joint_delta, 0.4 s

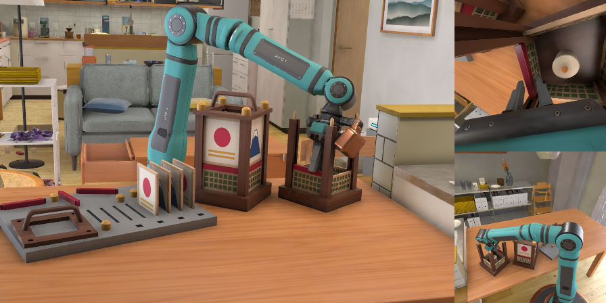R joints -32 4 109 -24 75 23, 603 241 105, 12 -38 -91, -27 87 -40, 25. Camera 1846 -697 519, -86 45 -24, 46 89 3

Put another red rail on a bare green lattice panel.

R500487463505546479500
